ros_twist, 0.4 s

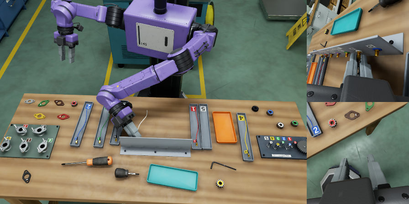R 419 -330 153, 37 0 -93, 0 -100 0, 38. L 638 102 40, 43 78 -47, 18 -58 -80, 8. Base. Camera 1128 357 950, -59 -22 -78, -34 94 0

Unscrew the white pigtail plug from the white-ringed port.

right_twist: {linear: {x: 0.000, y: 0.000, z: 0.000}, angular: {x: 0.00, y: 0.00, z: 0.00}}
right_gripper: {position: 0.038}
left_twist: {linear: {x: 0.001, y: 0.001, z: 0.001}, angular: {x: -1.85, y: -0.59, z: 0.01}}
left_gripper: {position: 0.000}
cmd_vel: {linear: {x: 0.000, y: 0.000}, angular: {z: 0.000}}
